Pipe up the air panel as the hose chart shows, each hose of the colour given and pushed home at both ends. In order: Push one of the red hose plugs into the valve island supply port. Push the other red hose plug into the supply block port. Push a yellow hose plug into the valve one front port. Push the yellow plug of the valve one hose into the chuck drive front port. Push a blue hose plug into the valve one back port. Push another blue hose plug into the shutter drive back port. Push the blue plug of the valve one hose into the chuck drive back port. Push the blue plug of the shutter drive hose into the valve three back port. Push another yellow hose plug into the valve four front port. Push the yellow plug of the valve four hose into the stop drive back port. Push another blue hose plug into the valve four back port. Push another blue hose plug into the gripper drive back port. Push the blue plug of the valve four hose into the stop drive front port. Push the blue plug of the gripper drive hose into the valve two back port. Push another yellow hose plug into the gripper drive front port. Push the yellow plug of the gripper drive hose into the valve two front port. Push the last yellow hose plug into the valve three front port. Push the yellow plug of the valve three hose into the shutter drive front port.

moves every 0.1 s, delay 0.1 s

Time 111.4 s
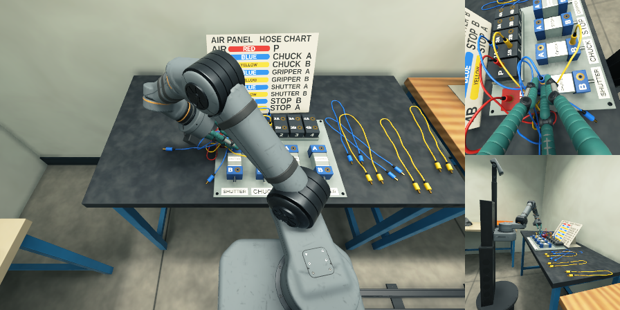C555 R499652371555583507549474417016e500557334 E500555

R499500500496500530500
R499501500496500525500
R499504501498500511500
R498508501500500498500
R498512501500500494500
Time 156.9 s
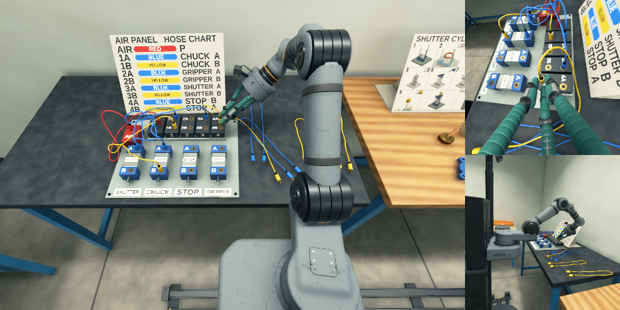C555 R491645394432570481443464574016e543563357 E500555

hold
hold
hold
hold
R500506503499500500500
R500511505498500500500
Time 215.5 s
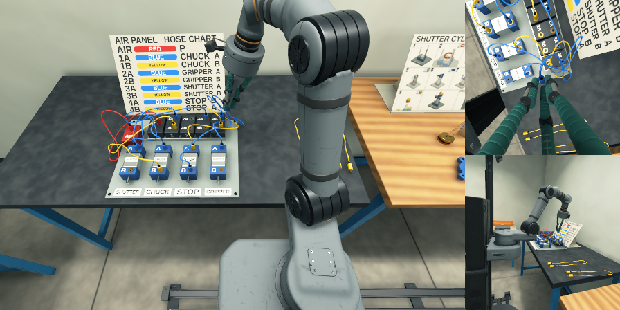C555 R490621390471596501457486589016e531547335 E500555

R446500532501489518500
R448508531500489519500
R453519528500489520500
R467533521499490518500
R482541513499492516500
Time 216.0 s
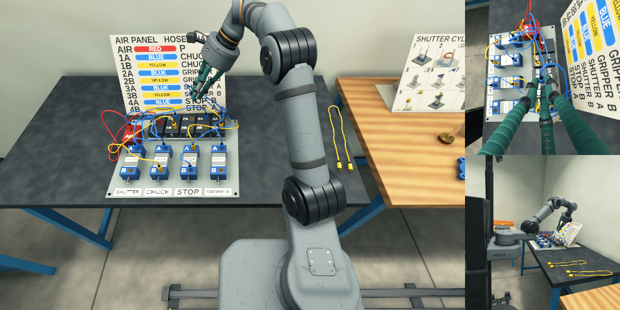C555 R465629404443582489445472579016e524565356 E500555

R491539508499494513500
R495533504499495510500
R496526503499496506500
R497518503499498504500
R498509501500499502500
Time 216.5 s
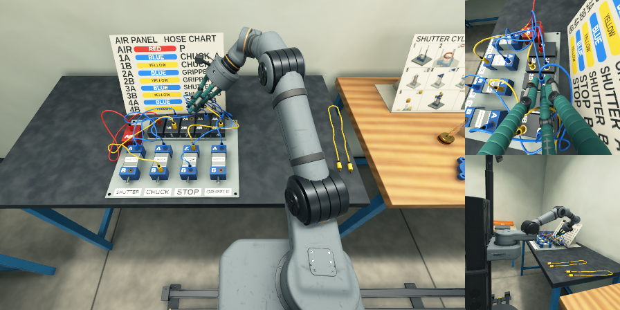C555 R462645407432571482443465575016e526578365 E500555

R499504500
hold
R500500500
R500501500
R502504500500500501500
R503508500501500501500
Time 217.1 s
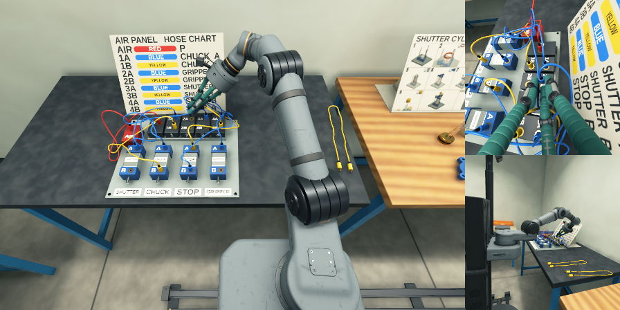C555 R461646407432571482443464574016e526579366 E500555

R503508501
R501506500
R500505500
R499505499
R499506500
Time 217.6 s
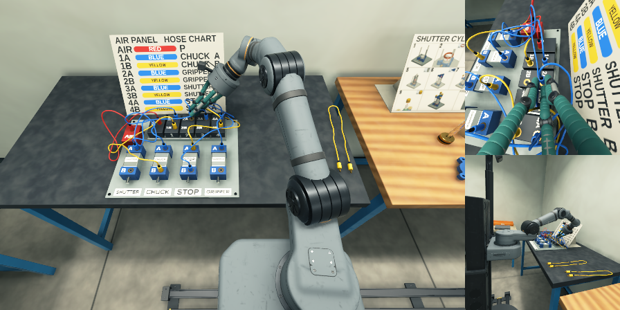C555 R462650407431570482443463574016e527580366 E500555

R500506500
hold
hold
hold
hold
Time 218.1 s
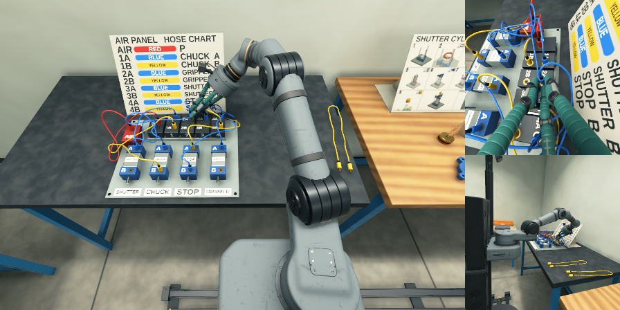C555 R462651407431570482444463574016e527580366 E500555

R500504500503500489500
R500503500505500478500
R499502500507500471500
R500501500509500469500
R501502500509500470500
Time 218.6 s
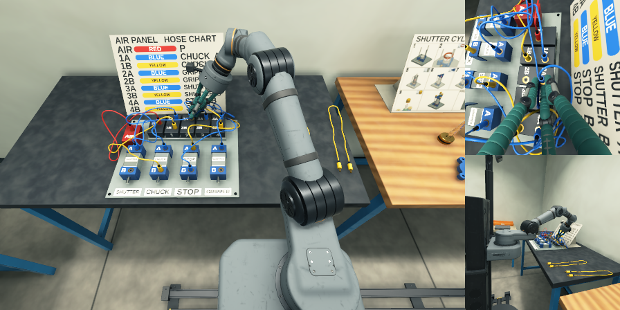C555 R462650407456589488434476572016e513574361 E500555

R501504501507501475500
R502508502503501489500
R503512502499501501500
R504515502498500504500
R502517502
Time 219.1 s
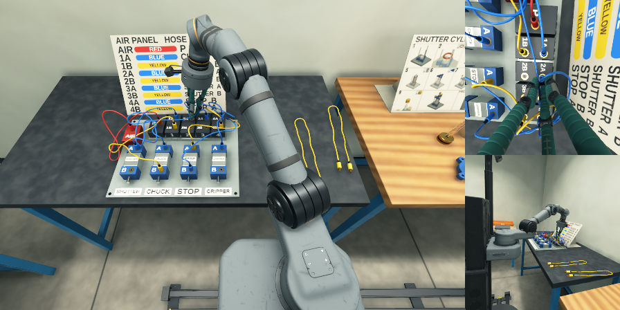C555 R461650408475597495431486571016e505574359 E500555

R501515501
hold
R501508501
R501505501
R501504501
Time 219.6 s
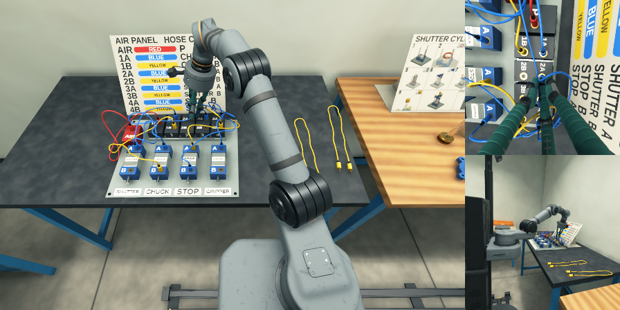C555 R461651407475597495431486571016e505575359 E500555

hold
hold
R501503500
R501502500500500499510
hold
hold
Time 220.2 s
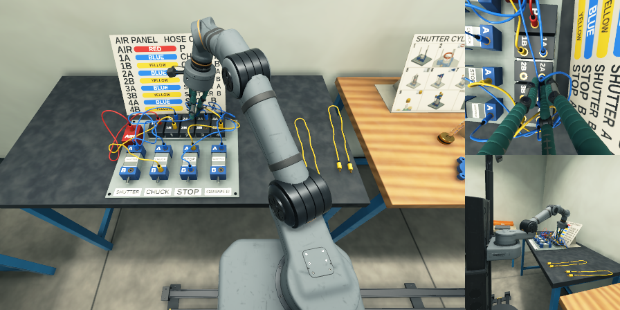C555 R462652407476597495430487571020e505574358 E500555

hold
R500499500500500500505
R502491501
R504480501500501500500
R507468497500504499500
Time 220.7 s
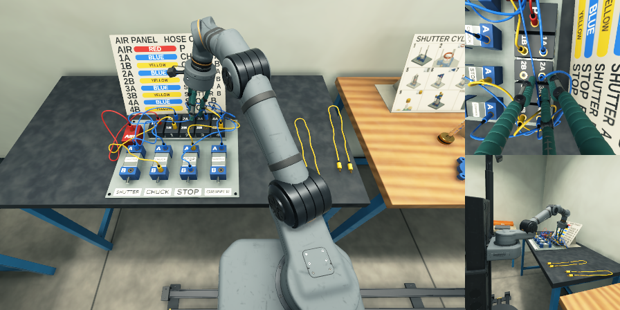C555 R463649407476597495431487571031e506573358 E500555

R511460492500508497500
R519455486501514494500
R528455480500519492500
R540469474499522491500
R550486470499524490500
